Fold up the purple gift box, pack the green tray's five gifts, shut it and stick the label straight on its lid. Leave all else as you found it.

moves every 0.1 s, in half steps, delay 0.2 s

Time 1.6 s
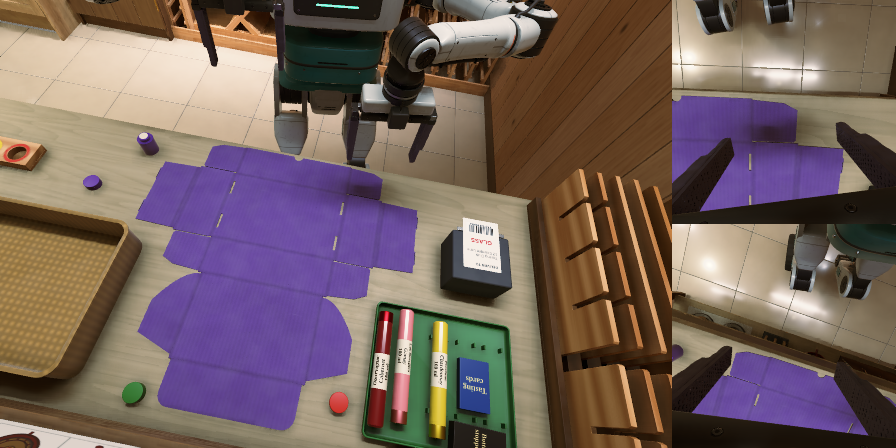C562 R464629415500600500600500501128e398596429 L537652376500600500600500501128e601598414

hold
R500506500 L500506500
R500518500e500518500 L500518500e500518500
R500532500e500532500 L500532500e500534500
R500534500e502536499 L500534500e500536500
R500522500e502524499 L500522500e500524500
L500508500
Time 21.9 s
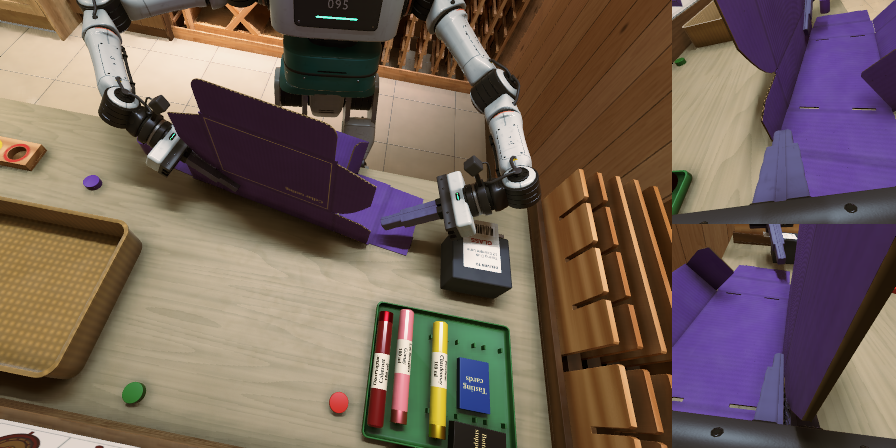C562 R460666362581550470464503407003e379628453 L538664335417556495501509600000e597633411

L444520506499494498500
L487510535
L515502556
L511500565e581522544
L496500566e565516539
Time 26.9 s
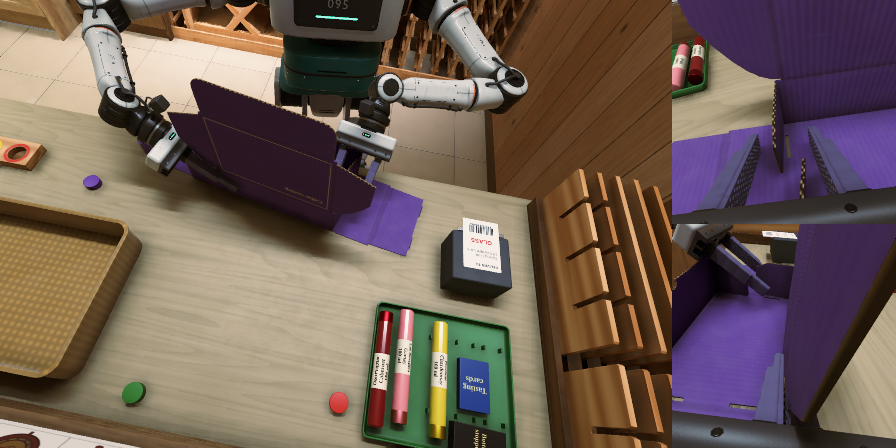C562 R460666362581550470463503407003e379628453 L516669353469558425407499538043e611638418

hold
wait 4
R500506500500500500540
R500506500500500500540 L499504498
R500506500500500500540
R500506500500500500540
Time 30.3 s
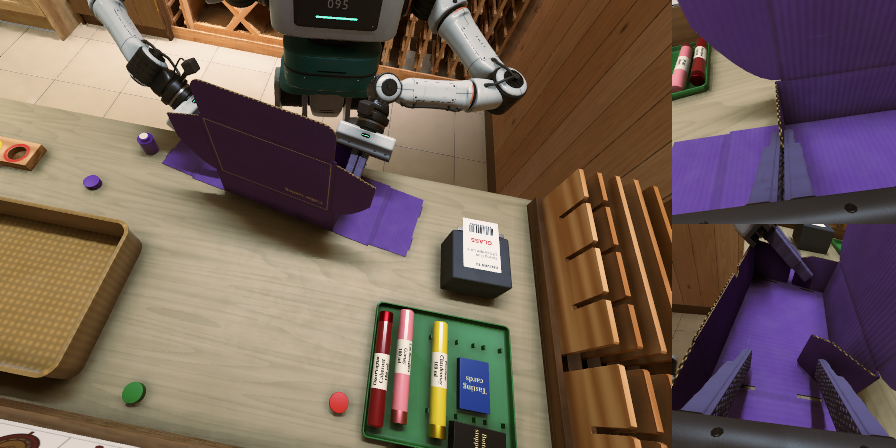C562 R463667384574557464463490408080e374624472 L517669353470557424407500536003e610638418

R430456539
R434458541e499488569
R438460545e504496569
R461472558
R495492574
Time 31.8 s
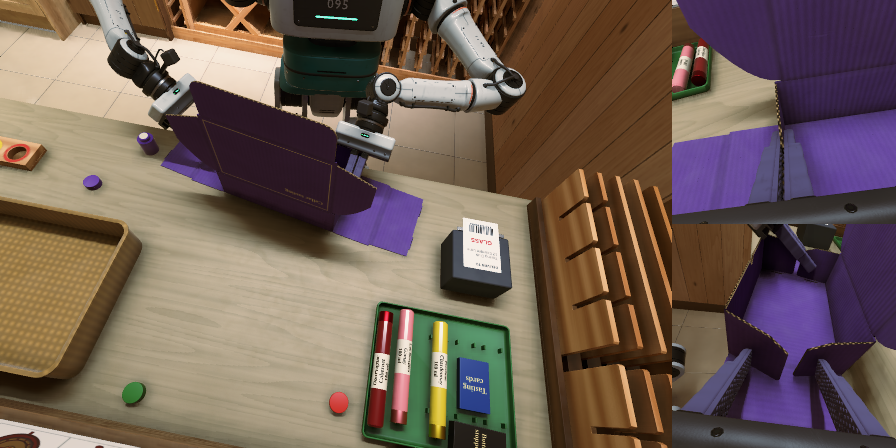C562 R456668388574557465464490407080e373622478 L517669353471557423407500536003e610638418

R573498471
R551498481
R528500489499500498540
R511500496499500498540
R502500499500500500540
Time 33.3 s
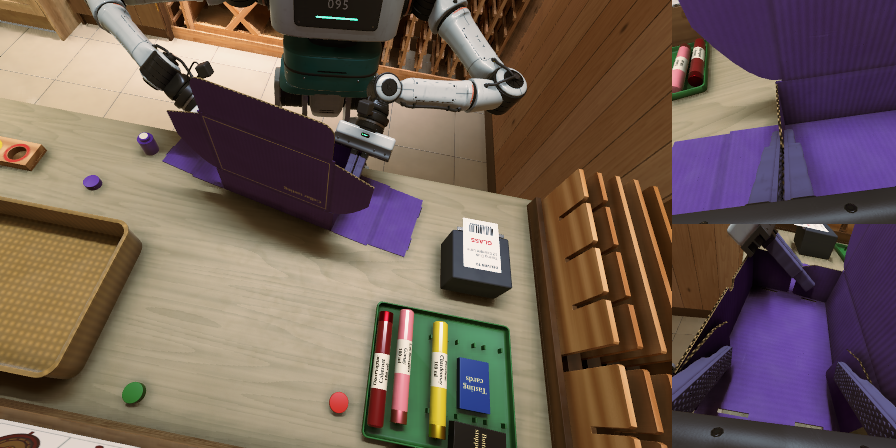C562 R467666383574557465464490407128e374624469 L516669353470557424407500537003e610638418

R437482523
R435480520504502498460 L502504499500498500500
R433476498520516491460 L504504498501492506500
R430470477539530483460 L505504497501484511500
R427468467547536481500 L504504498502482512500
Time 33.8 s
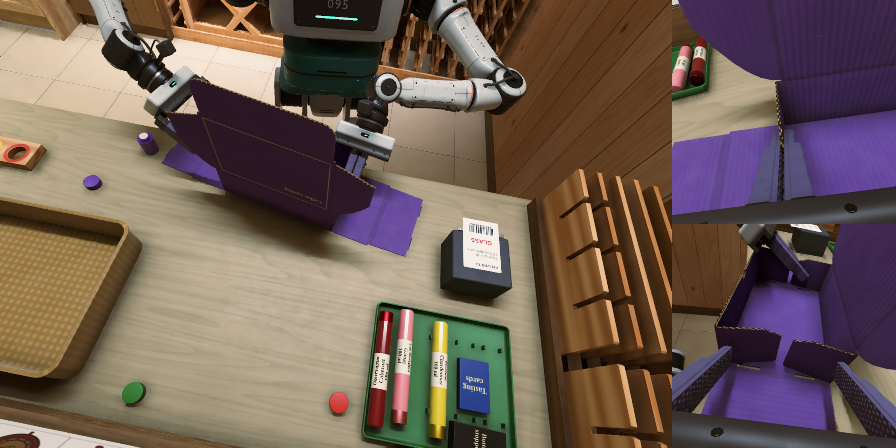C562 R449660388574557464459497409128e373620483 L517669353471557423406499535003e610638418

R426468465547538481500 L501504497502482515500e489512497
R426468465547538481460 L502504499502482517500
R426468465548538480460 L502504499500480516500
R426468465548538480460 L502504499502480515500
R427468467547536481460 L501504497500482516500
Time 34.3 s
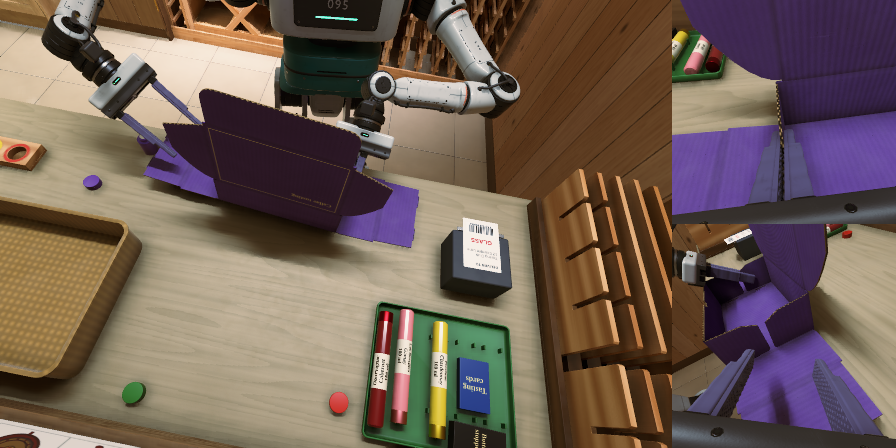C562 R429651379573559465435543438053e373621477 L518669353478557421403487518003e606641417

R429468466546536479467e506498458 L504504498502482515500
R429472466546538479500e509492454 L504504498501482513500e493508499
R428488469544534476500 L502504499500486512500
R434506472539530472500 L502504499500490509500
R454542482525518466500
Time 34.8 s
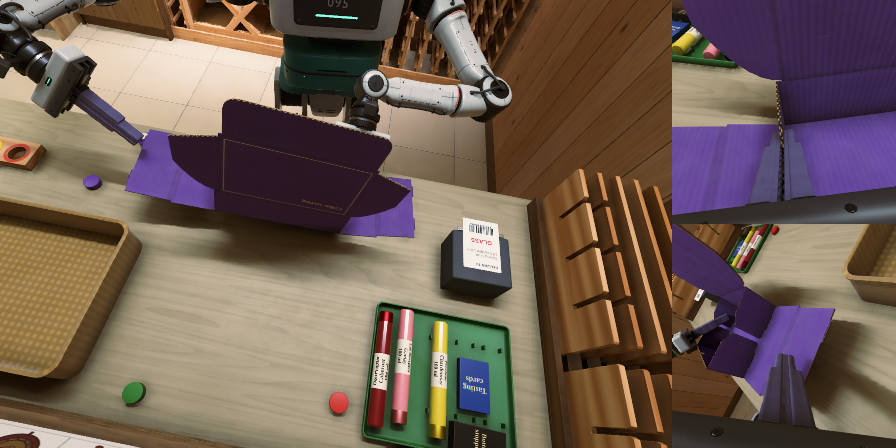C562 R410643371573559466433572482000e375621468 L519669352483556419403477504003e604643416

R472570495508506466500
R483564498499502473500
R498542496498500483500
R534530491501500493500
R569528480502498499540
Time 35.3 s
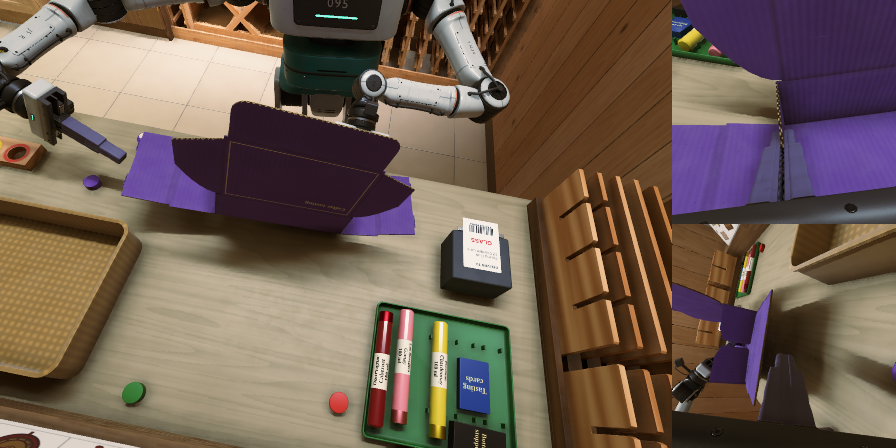C562 R401656368585540466457590500000e377626459 L519669352485555418403475501003e603644416

R583524477507486501540
R574516477512476500540e528508427
R540502485508482502540e523498442
R504490495502494504540 L498504501500500500500
R494492501500500504528 L497504499501500493500
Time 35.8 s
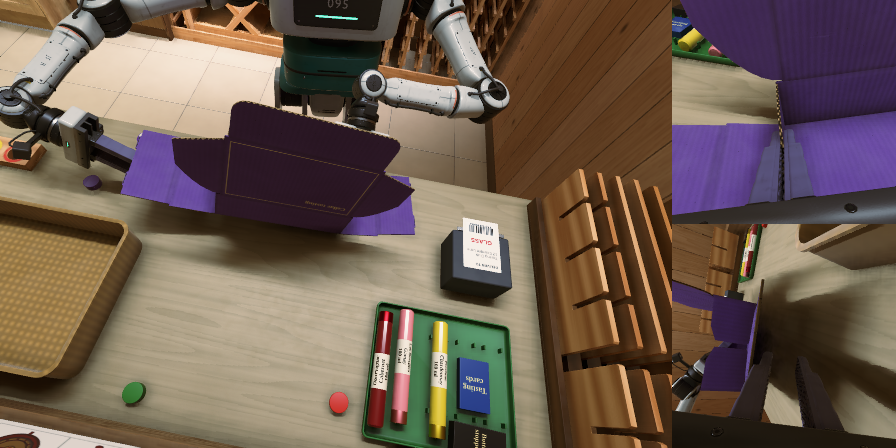C562 R418661363588542479457590501048e381628449 L519669352485555418403474501003e603644416

R500498500500500504500 L496502500499500487500
R506502499500500504500 L494504501500500484500
R512502500500500504500 L493504499499500482500
R518504499498500505500 L493504499501500481500
R524506498498500505500 L493504499500498479500e467476482
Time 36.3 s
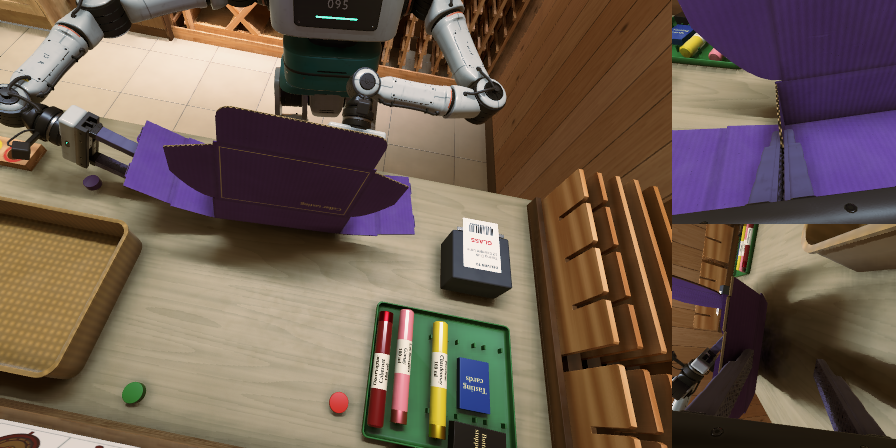C562 R419660363587546480453588501076e381627450 L518669352490557418401485501003e598642414

R529508498500500504500 L493504499501498481500e470470482
R534504500502498504500 L496504500500498484500e476472486
R546488500504496503500
R557474500504492500500 L500504500500500496500
R564474499504490500500
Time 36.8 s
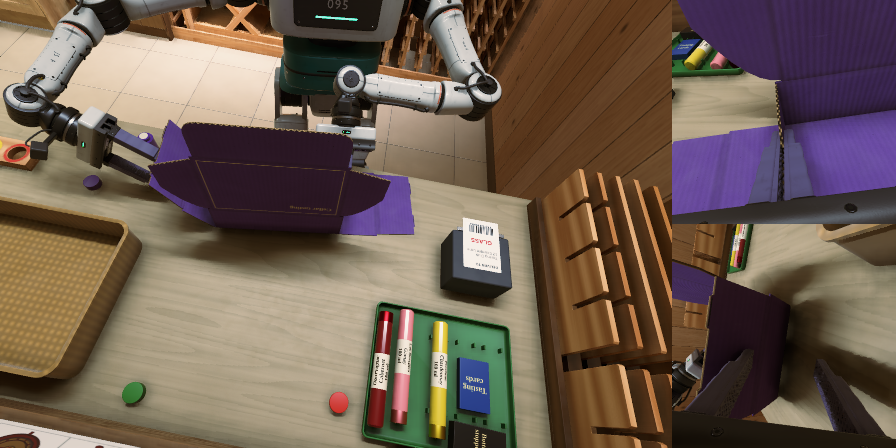C562 R428661363585549481450586501076e380627451 L516669352499557418400499501003e592636410

R565480498
R568486499
R566490500500502500500
R562490500498502505500
R555488500498500513500
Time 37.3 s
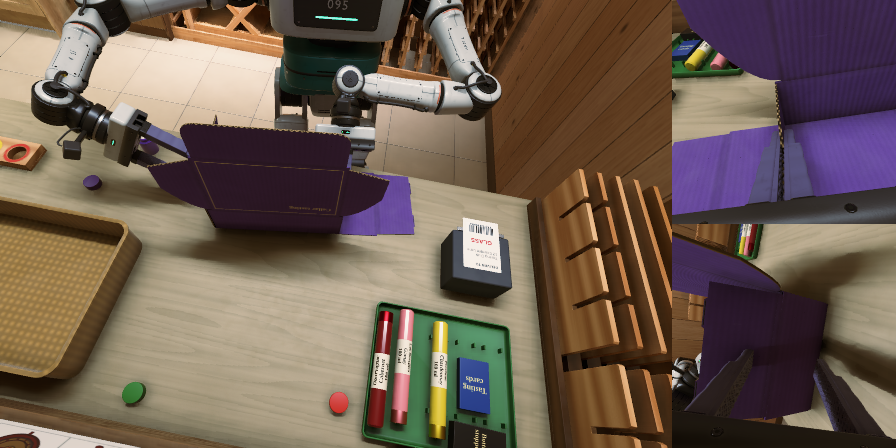C562 R446656363585550485449586501076e381626448 L516669352498557418400499501003e592636410

R541498500499500523500
R522508499501500531500e506472483
R507508501501500522500
R502504499500500509500
hold
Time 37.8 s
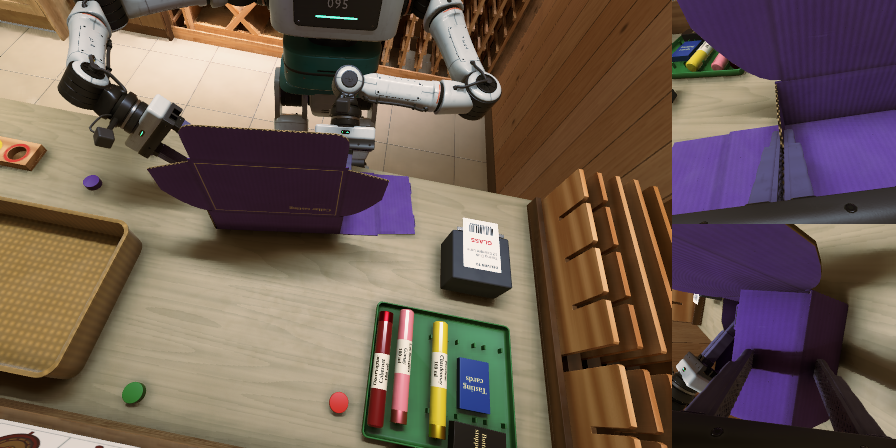C562 R454654363574565484434575501076e383621445 L517669352499557418400500501003e592635410

hold
R503514501500500516500
R506522499501500531500
R506524499502500537500
R504524498500500537500
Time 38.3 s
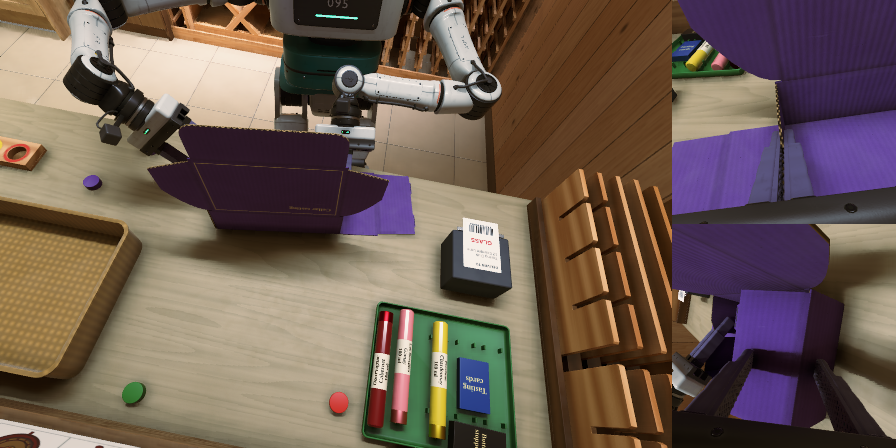C562 R455657363566574485425567501076e384619443 L517669352499557418400500501003e592635410

R502522499500500537500
R500518500500500537500
R497514499500500537500
R495514498501500536500
R493514499501500536500
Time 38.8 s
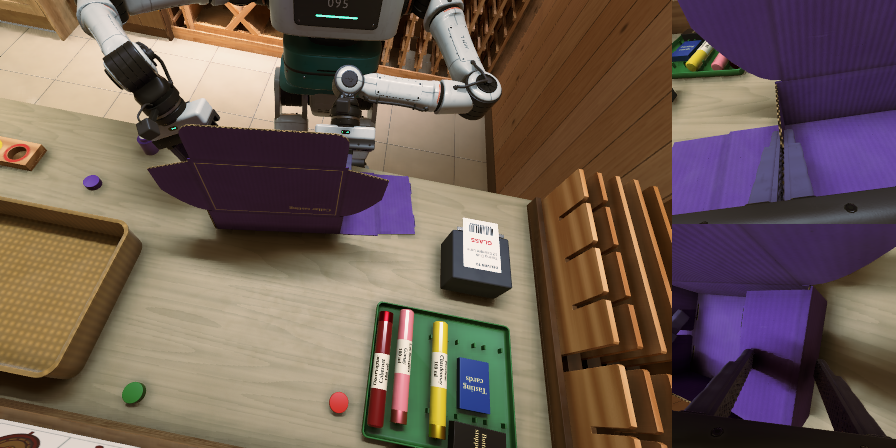C562 R455662363537592485407537501076e390613435 L517669352499557418400500501003e592635410

R488514500500500537500e532472471
R486518499500500534500e527474478
R484524500500500530500
R481540499501500522500
R482550501502500515500
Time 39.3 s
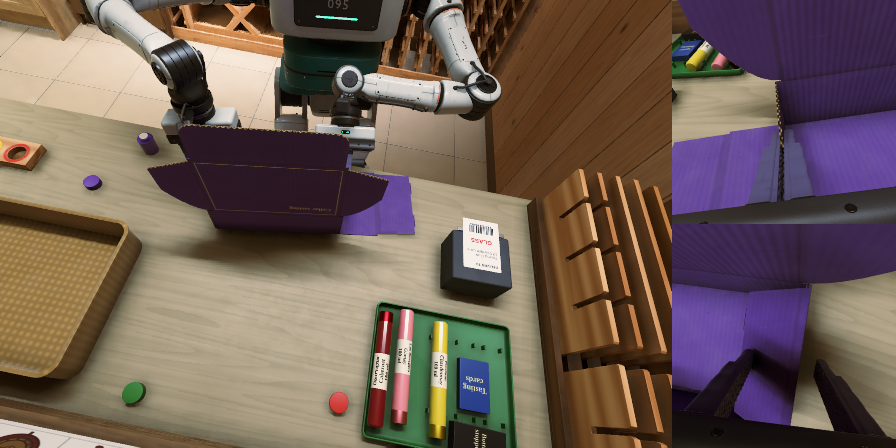C562 R452666363506599485400507501076e397607428 L517669352499557418400500501003e592636410

R487536501
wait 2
R499502498500500500460
R499502498500500500460
R497502499500500500460
hold
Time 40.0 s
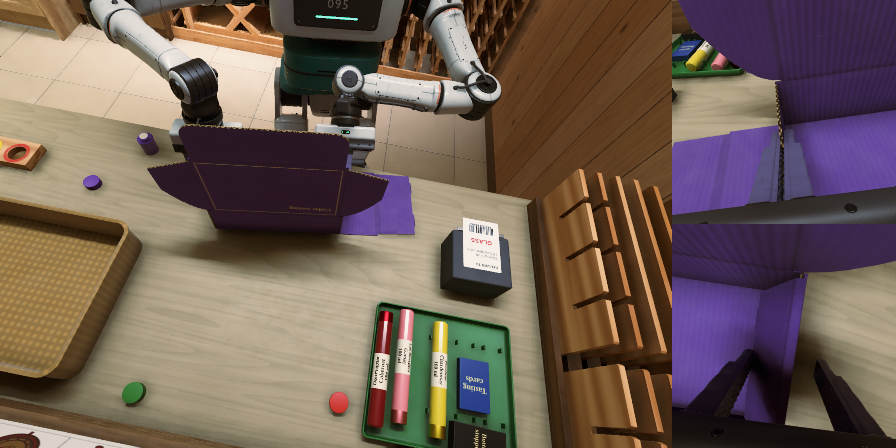C562 R449673363500599485400500501077e398609427 L517669352499557418400500501003e592636410

R500500500500500500460
R495500498499500503462
L504504498500500500500
hold
hold
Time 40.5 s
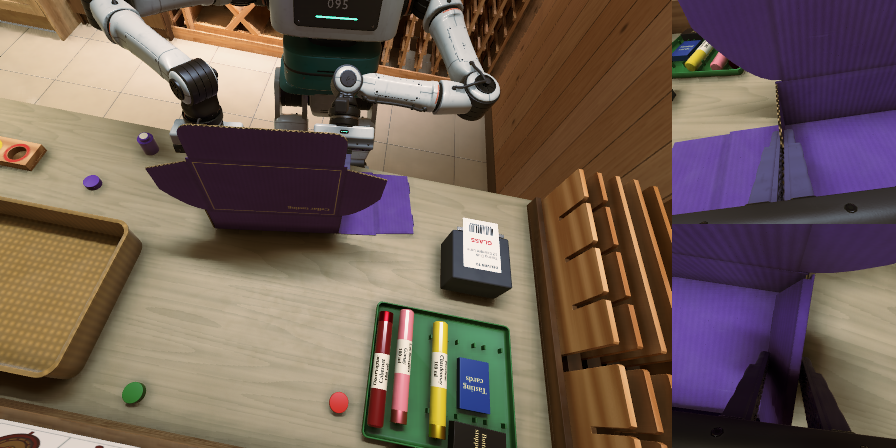C562 R450673363501599485400501501036e398609427 L516669352499557418400500501003e591636410

R496504500
hold
hold
hold
L502506499500500500527
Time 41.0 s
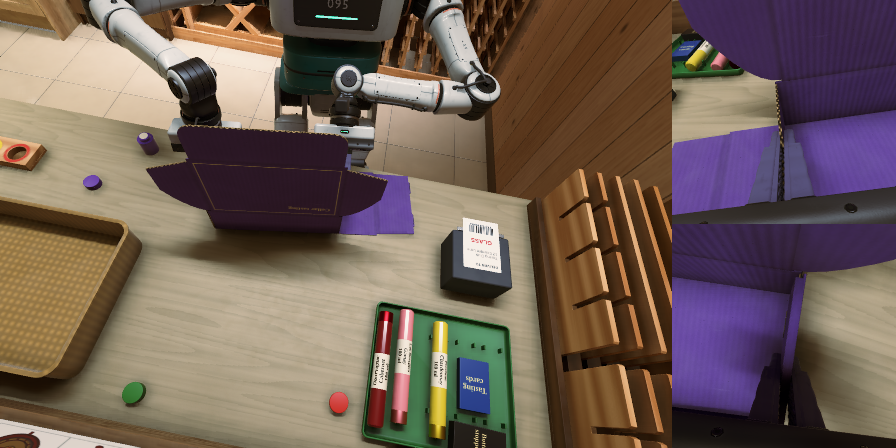C562 R449672363500599485400500501009e397609428 L516669352499557418400500501003e592636410

hold
hold
hold
hold
hold
L503484505506500499500e500472496
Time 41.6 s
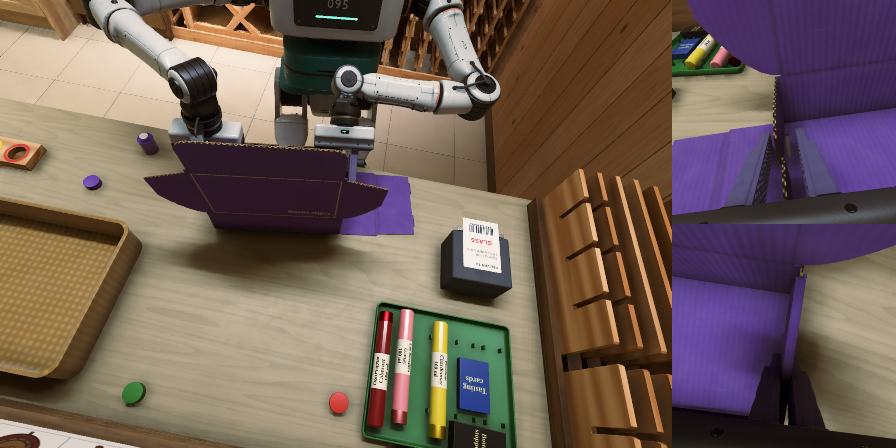C562 R449672363499599485400500501009e398609427 L516669353499558418400500501030e592636410

L505452525521500500500e502438492
L504428541530500500500e498430492
L505422547534500500500
R493504499501500497500 L495422537534502504470
R479502500500500491500 L479420516533502514500e486436499
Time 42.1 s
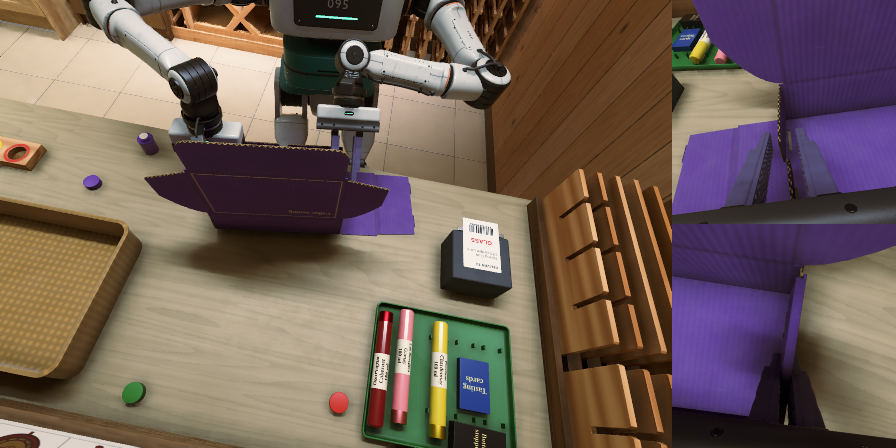C562 R449672363500599485400500501009e398609427 L518656360499572431400500501030e591623409

R466502500499500487500 L472418504531502524500e492440502
R463502500499500487500 L474416503530504529500e497458504
R463502500499500487500 L500440504526506536500e530496509
R465500499499500487500 L538478507517506543500e583542523
R465500499499500487500 L568504508511504549500e618576540
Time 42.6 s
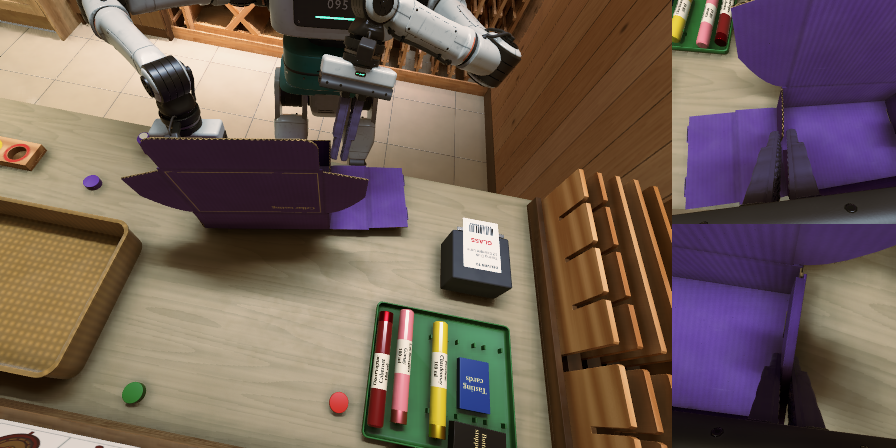C562 R441672363510598485400510501009e391612434 L513635363479587455403477502000e592612409

R465500499499500487500 L578514509509504550500
R463498500499500487500 L577516512508506548500
R463498500499500487500 L577516512507506546500
R470498500500502488500 L572524511507504546500
R479498500501502493500 L562538509507504546500
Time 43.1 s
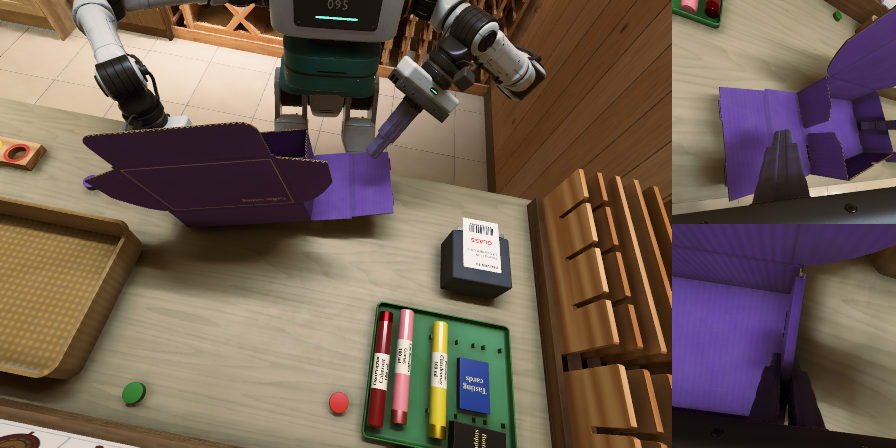C562 R431672363522596485402522500009e385615441 L533638366440571464423436502000e623634427

R488498500500500496500 L549554505505504543500
L532570500502502540500
L518568499501500531500
L509550500501500522500
L484534495500500512500
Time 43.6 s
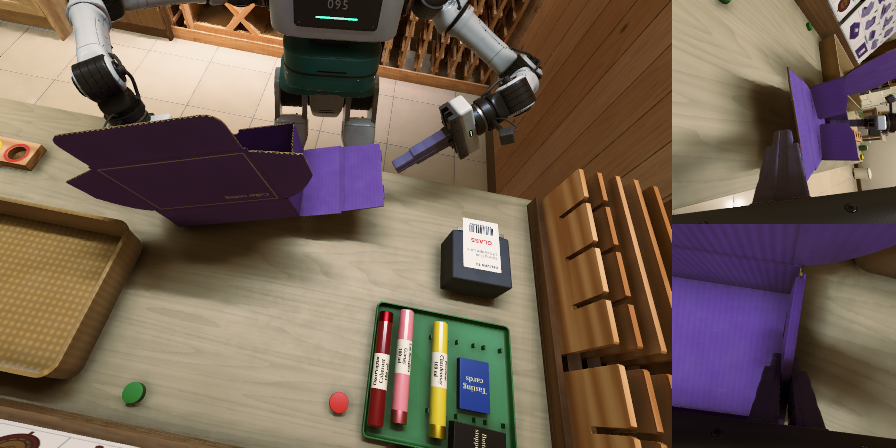C562 R428672363525596485403526501009e384615443 L545653367416544468453412501000e635650450

L447528486
L422526479504508500540
L417522477511520499540
L440510483511522499540
L480494493505512497540
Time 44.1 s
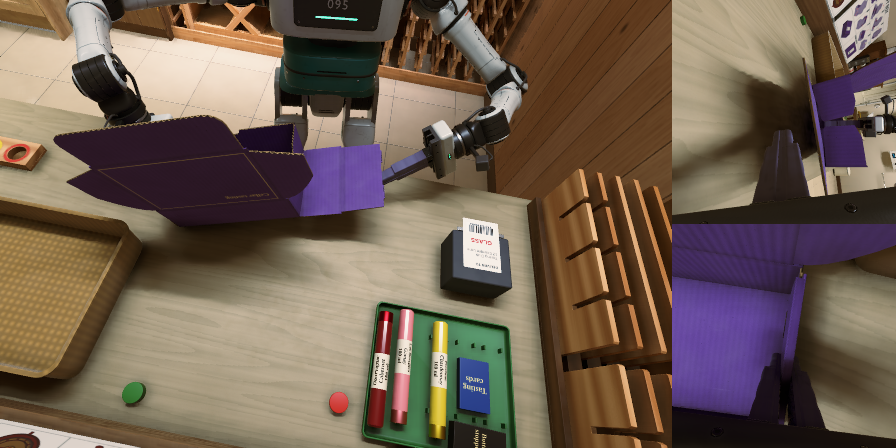C562 R428672363525596485403525501009e384615443 L531660363412541476458409500001e626657441

R503498501499500503500 L504490500502502495540
R503500501499500510500 L505496502499498494535
R502502499500500516500 L496502502500500496500
R502502499501500518500 L491504500500500496500
R503502501501500518500 L484504500500500496500
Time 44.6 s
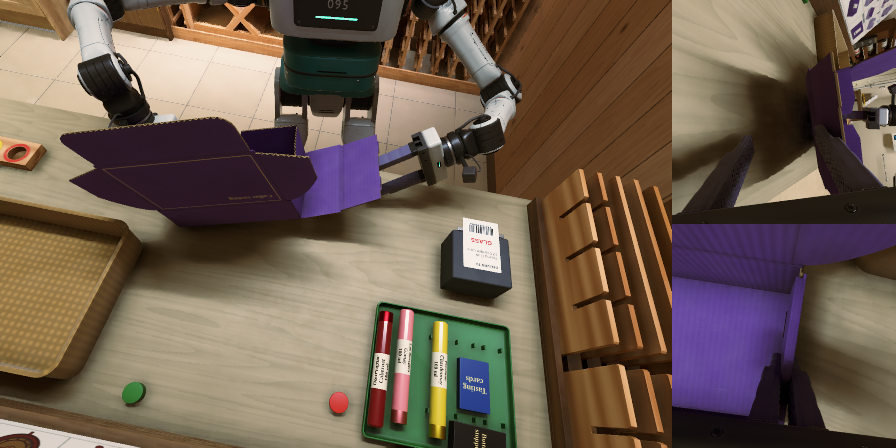C562 R428672363519597485402520501009e385615442 L528660362412545481455411501076e623655436

R503504501500500521500 L478506501500500496500
R503504501500500521500 L473508501500500496500
R503504501501500518500 L470506500500500496500
R502504499501500513500 L461496499503502496500
R500504500 L447480499504506498500
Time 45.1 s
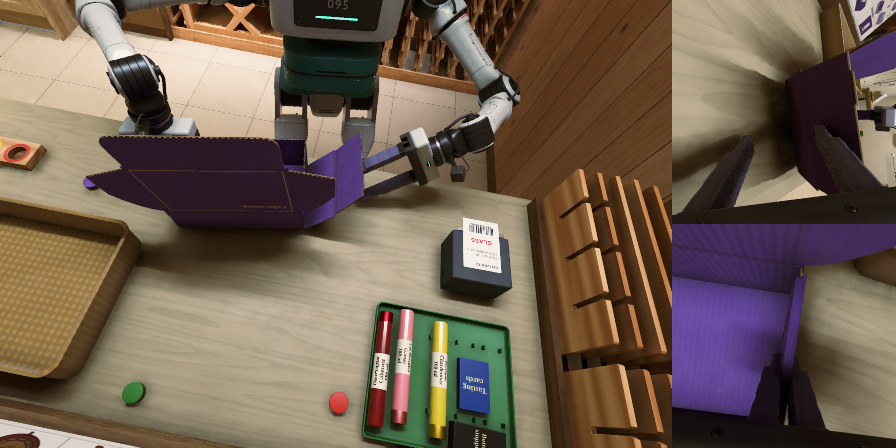C562 R429672363503599485400503501009e388612437 L522662362415548481451413501076e620655433

L439474502504508500500
L436476501504508500500
L434484500
L431488499498498501500
L436490499499496498500
